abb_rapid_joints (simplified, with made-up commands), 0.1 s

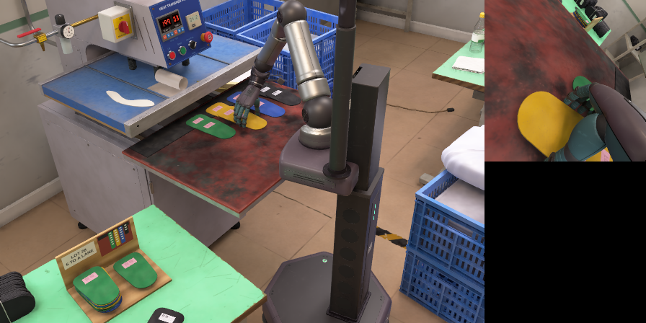R joints 43 43 4 97 35 64 -145, 431 -186 158, 7 0 -100, 14 99 1, 89, tips 15 -9 124, 21 95 125, 4 95 125, -13 93 122, -28 89 109. Torso joints 722. Base. Camera -477 1481 1296, 41 -71 -58, -88 -47 -5
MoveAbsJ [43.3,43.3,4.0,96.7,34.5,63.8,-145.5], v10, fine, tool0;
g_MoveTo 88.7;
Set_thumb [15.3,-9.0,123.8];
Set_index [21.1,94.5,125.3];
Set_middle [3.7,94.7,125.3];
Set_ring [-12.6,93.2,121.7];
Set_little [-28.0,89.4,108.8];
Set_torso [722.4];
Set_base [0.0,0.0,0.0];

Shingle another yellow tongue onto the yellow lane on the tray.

MoveAbsJ [43.3,43.3,4.0,96.7,34.5,63.8,-145.4], v10, fine, tool0;
g_MoveTo 74.2;
Set_thumb [15.2,-5.1,125.0];
Set_index [21.0,91.6,125.6];
Set_middle [3.7,92.0,125.2];
Set_ring [-12.6,93.3,121.7];
Set_little [-27.9,89.2,108.9];
Set_base [0.1,0.0,0.0];
